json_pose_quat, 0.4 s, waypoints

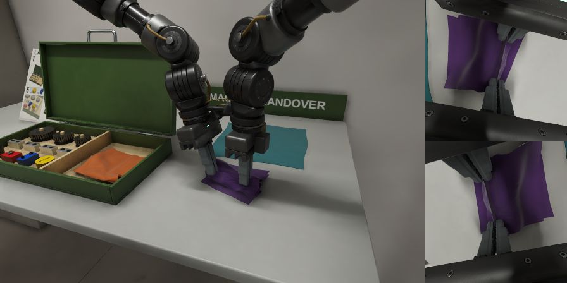R 443 -41 38, 0 0 -100, 100 9 0, 4. L 435 46 38, 3 -28 -96, -100 -9 0, 2. Base. Camera -8 -280 367, 73 53 -42, 58 -82 -2
{"right": {"position": [0.443, -0.041, 0.038], "rotation": [0.001, -0.673, -0.739, 0.000], "gripper": 0.004}, "left": {"position": [0.435, 0.046, 0.038], "rotation": [0.097, 0.729, -0.669, 0.107], "gripper": 0.002}, "base": [0.000, 0.000, 0.000]}

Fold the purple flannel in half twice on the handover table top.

{"right": {"position": [0.459, -0.039, 0.038], "rotation": [0.000, -0.674, -0.739, 0.000], "gripper": 0.011}, "left": {"position": [0.451, 0.047, 0.038], "rotation": [0.096, 0.730, -0.668, 0.107], "gripper": 0.017}}
